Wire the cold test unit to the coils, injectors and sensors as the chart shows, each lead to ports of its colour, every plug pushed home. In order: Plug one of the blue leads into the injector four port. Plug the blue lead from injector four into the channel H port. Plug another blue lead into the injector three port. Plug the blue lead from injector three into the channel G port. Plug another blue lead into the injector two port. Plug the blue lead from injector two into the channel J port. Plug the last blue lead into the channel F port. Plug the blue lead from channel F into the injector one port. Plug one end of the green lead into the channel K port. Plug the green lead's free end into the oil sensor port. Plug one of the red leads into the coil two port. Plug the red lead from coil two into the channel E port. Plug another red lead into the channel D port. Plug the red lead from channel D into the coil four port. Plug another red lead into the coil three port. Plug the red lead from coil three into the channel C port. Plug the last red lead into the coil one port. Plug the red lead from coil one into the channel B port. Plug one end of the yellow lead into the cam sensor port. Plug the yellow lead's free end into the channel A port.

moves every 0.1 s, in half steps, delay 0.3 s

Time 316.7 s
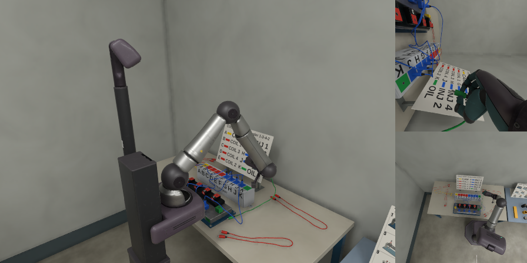C519 R574655562538553576429463561002t518534606i519557607m507545563r490543556l478542551e526562500

R529392470511520539500
R528392471511520539500
R529392470511520539500
R528392469512518540500
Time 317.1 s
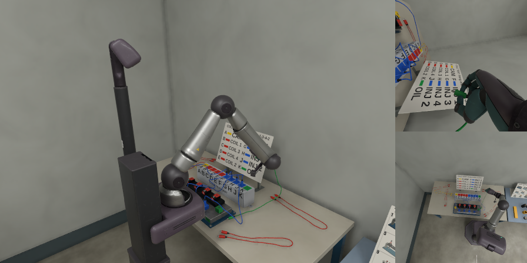C519 R578638558534558574447447566002t518534606i519557607m507545563r490543556l478542551e519555495

R528392469514518539500
R528392469515518540500
R528392469515516540500
R528392469516516539500
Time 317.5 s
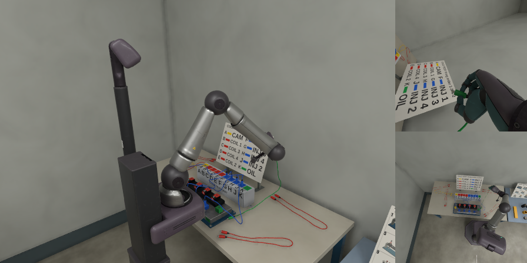C519 R583621553528560575467433567002t518534606i519557607m507545563r490543556l478542551e513550490

R529392467516516539500
R529392467518514537500
R528392469518514537500
R528392469519514539500
